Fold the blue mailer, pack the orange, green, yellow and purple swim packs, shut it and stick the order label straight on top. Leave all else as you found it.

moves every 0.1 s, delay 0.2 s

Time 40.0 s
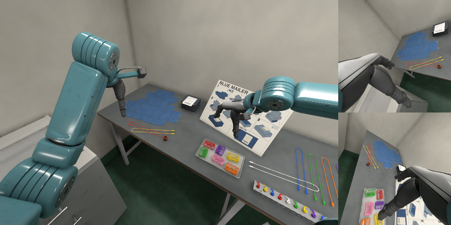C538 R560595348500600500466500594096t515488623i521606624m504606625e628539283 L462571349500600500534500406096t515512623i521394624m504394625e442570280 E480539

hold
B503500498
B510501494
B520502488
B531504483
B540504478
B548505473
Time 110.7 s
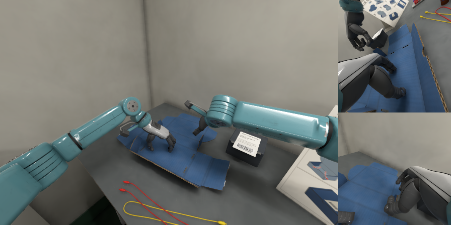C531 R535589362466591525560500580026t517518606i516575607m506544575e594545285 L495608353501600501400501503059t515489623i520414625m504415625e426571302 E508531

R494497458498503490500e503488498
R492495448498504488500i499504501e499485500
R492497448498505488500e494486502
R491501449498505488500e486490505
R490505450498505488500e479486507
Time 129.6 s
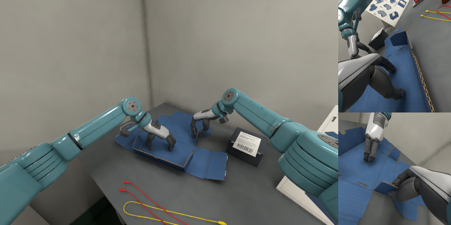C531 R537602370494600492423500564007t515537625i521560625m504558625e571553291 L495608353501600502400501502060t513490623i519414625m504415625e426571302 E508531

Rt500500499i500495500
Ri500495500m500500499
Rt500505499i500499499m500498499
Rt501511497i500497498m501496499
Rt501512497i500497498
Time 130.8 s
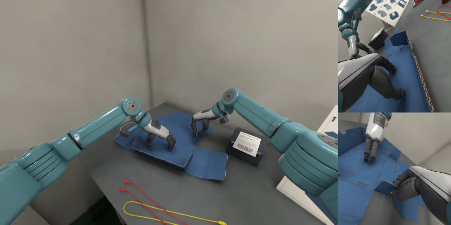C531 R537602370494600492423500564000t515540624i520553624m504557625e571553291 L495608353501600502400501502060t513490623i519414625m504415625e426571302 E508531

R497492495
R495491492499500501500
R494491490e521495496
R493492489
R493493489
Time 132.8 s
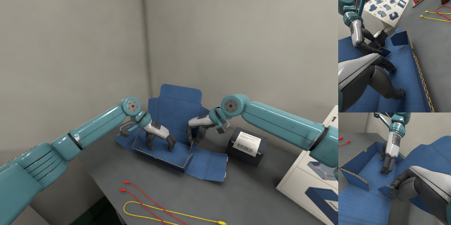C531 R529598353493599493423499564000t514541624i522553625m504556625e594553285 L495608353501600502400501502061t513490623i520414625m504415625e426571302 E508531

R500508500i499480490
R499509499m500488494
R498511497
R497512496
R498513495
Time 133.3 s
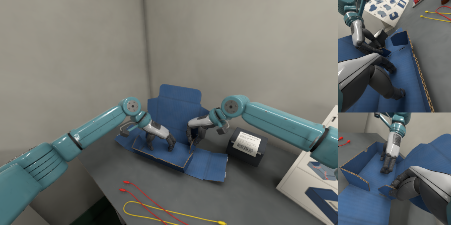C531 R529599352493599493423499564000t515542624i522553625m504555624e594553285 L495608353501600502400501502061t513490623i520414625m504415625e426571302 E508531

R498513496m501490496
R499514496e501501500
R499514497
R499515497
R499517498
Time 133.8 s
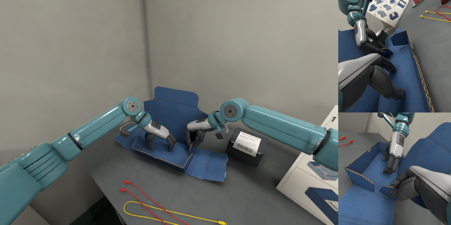C531 R528601350493600494423498564000t515542624i522553625m505555624e595553284 L495608353501600502400501502061t513490623i520414625m504415625e426571303 E508531

R499518498
R499518498t505530484i498481490
hold
hold
hold
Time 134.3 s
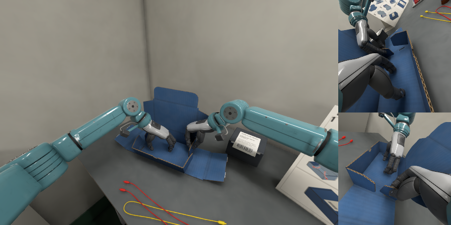C531 R528601350492600495423498564000t513543623i520553625m505555624e596553284 L495608353501600502400501502061t513490623i520414625m504415625e426571303 E508531

hold
L495509499t503503501i502499500m500498500
L494492499t503511502i502491501m500491501
L492475500498499501500t503518500i502488500m500485500
L492461501499497500500t501518498i500487499m500482500
L490464502499494500500t500512498i500491499
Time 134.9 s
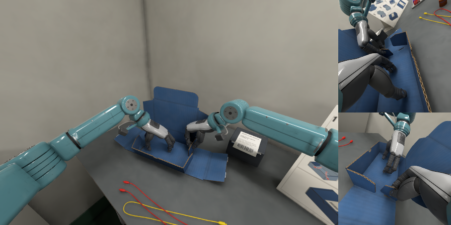C531 R527601349492599494423498564000t513543623i519554625m505555624e596553283 L493605352500600500400500502073t515497625i521408626m504409626e425570302 E508531

L487471503498491499500i500493499
L484481504497487498500
L482488506497484498500
L481494507497483499500
L481496507496482499500e480496493
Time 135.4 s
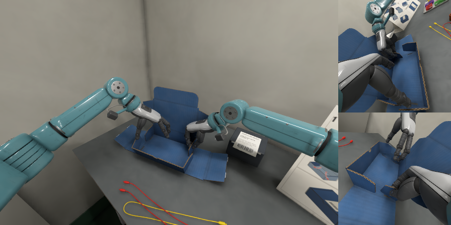C531 R527601350492600494423498564000t513543623i519554625m505555624e596553284 L486590353502600498401501486096t515512623i521395624m504394625e420564302 E508531

L481497506496481499500
L481497507497480498500
L481498507497481498500
L481498506496481498500
L481497506496481498500
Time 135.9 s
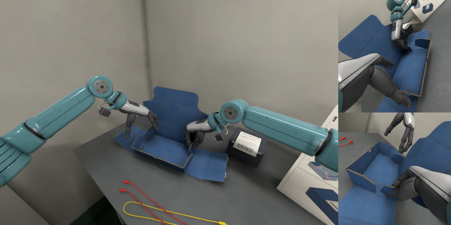C531 R527601349492600494423498564000t513543623i519554625m505555624e596553283 L477586355506600493412502453096t515512623i521395624m504394625e410562298 E508531

L480496507497480499500
L480497507497481499500
L481497507496481498500
L481499506496481498500
L481500506497481498500
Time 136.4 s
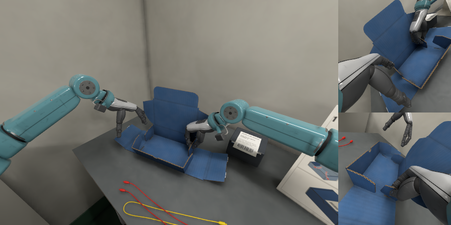C531 R527601349492600494423498564000t513543623i519554625m505555624e596553283 L466584358512599490433501426096t515512623i521395624m504394625e402561294 E508531

L480503506497481497500
L480507507497481496500
L480511507497482495500
L481515506498482495500
L480517506498481494500
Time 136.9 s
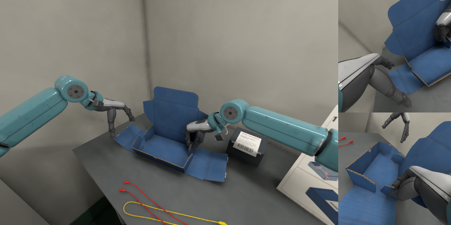C531 R527601349492600494423498564000t513543623i519554625m505555624e596553283 L457584361521597490462499407096t515512623i521395624m504394625e396561290 E508531

L481519506498482493500
L481520506498482493500e488503486
L481520506498482493500
L483522505498484494500
L487525504498486494500
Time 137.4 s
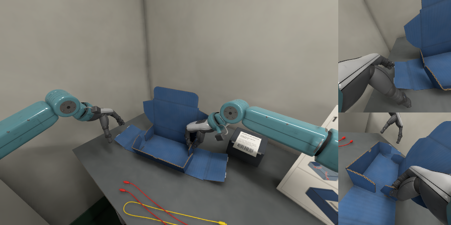C531 R527601349492600494423498564000t513543623i519554625m505555624e596553283 L447593363535594496495498400096t515512623i521395624m504394625e389564283 E508531

L491528502498489494500
L496529500498492494500
L499520500498495496500
L499509501
hold
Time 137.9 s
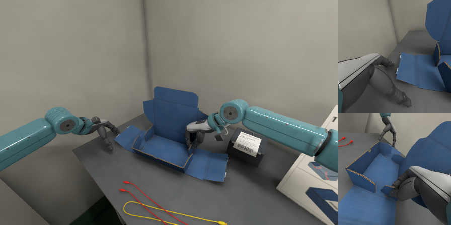C531 R527601350492600494423498564000t513543623i519554625m505555624e596553284 L442606364545589501515494401096t515512623i521395624m504394625e386568277 E508531

hold
hold
hold
L501501502
L501502503
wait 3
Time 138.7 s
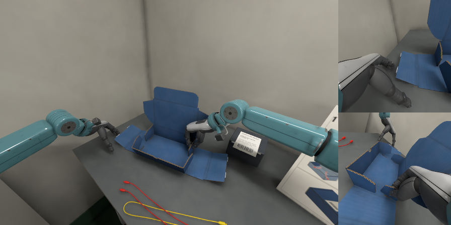C531 R527601350492600494423498564000t513543623i519554625m505555624e596553284 L442606364546589501516493402096t515512623i521395624m504394625e386569277 E508531

L508501499
L515499496500500499500
L516496495
L514495495500500499500
L514496495
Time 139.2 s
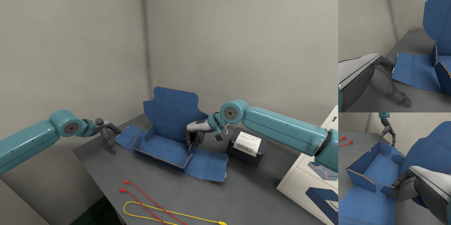C531 R527601350492600494423498564000t513543623i519554625m505555624e596553284 L446606363546589502516493401096t515512623i521395624m504394625e387569278 E508531

L517499493
L519502492
L521503491
L522502491499501500500i502505502
L519494492500501501500i502505502
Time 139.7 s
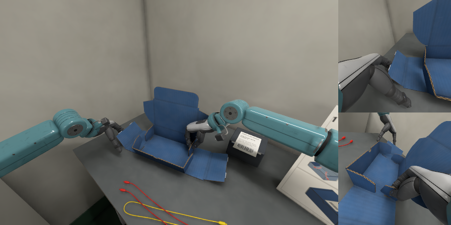C531 R527601350492600494423498564000t513543623i519554625m505555624e596553284 L452603360547588503517495402096t515512623i520390622m504394625e388570278 E508531

L518488493501502503500
L519485494502502506500
L522483494502504508500
L524483493502506509500
L525485494503509511500e516491519
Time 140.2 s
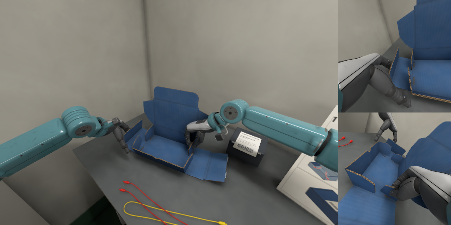C531 R527601350492600494423498564000t513543623i519554625m505555624e596553283 L462598355542591504516498401096t515512623i521394624m504394625e391571282 E508531

L526488495503510513500
L526491495504510513500
L525495494506509513500
L522501493508509512500i502500500
L519507493510509511500
